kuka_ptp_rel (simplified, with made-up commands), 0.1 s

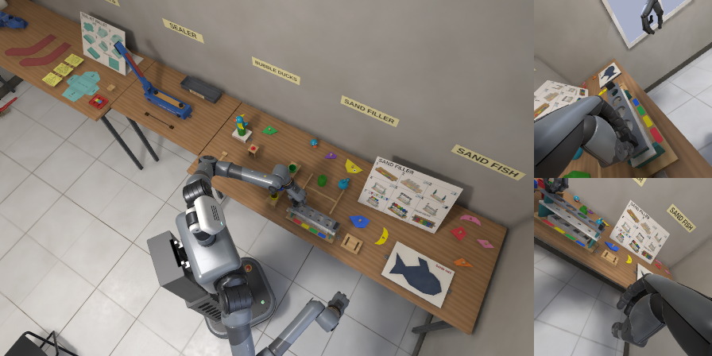R joints -23 52 2 126 52 -56 -3, 433 -358 151, -1 0 -100, 92 39 -1, 22, tips 17 27 123, 25 66 125, 6 66 125, -13 40 67. L joints 14 52 -33 118 58 -58 -10, 498 149 147, -3 -2 -100, -58 81 0, 10, tips 17 -30 123, 24 -57 125, 6 -58 125, -14 -43 56. Torso joints 758. Base. Camera 140 -463 1798, 15 44 -89, 91 -41 -5

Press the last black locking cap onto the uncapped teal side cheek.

R: PTP_REL {A1 -0.11, A2 -0.01, A3 0.07, A4 0.07, A5 0.01, A6 0.03, A7 -0.02}
L: PTP_REL {A1 -0.19, A2 0.08, A3 0.02, A4 0.29, A5 -0.16, A6 0.01, A7 0.15}
L: GRIP(0.0)
